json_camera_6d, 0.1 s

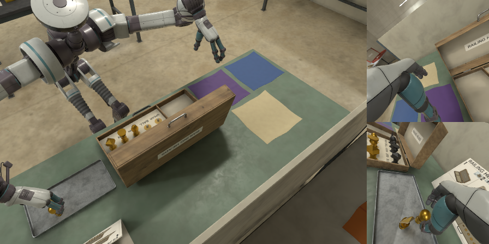R -535 339 983, 4 61 79, 99 8 -11, 53, tips 22 21 153, 30 94 155, 6 95 154. L 117 -339 1198, 4 61 79, -74 -52 43, 119, tips 22 14 152, 30 -130 154, 6 -130 154. Base. Camera 1056, -4 -61 -79
{"right": {"position": [-0.535, 0.339, 0.983], "rotation": [0.127, -0.786, 0.605, 0.991, 0.077, -0.107], "gripper": 0.053, "thumb": [0.022, 0.021, 0.153], "index": [0.030, 0.094, 0.155], "middle": [0.006, 0.095, 0.154]}, "left": {"position": [0.117, -0.339, 1.198], "rotation": [-0.674, 0.601, -0.430, -0.738, -0.518, 0.432], "gripper": 0.119, "thumb": [0.022, 0.014, 0.152], "index": [0.030, -0.130, 0.154], "middle": [0.006, -0.130, 0.154]}, "base": [0.000, 0.000, 0.000]}

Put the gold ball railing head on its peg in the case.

{"right": {"position": [-0.534, 0.348, 0.996], "rotation": [0.126, -0.786, 0.605, 0.991, 0.076, -0.108], "gripper": 0.053, "thumb": [0.022, 0.021, 0.153], "index": [0.030, 0.094, 0.155], "middle": [0.006, 0.095, 0.154]}, "left": {"position": [0.117, -0.339, 1.198], "rotation": [-0.674, 0.601, -0.430, -0.738, -0.518, 0.432], "gripper": 0.119, "thumb": [0.022, 0.014, 0.152], "index": [0.030, -0.130, 0.154], "middle": [0.006, -0.130, 0.154]}, "base": [0.000, 0.000, 0.000]}
